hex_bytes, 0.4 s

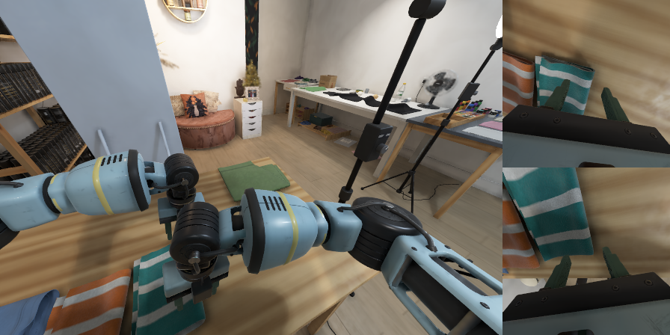R -118 436 144, -16 98 -7, 87 18 45, 60. L -202 437 302, -18 98 -9, 88 20 44, 60. Base. Head 0 34. Camera 801, 0 57 82, 100 0 0

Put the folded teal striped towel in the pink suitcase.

7FE8098567F77F87FF7547FD80885480080080074F800800800800800
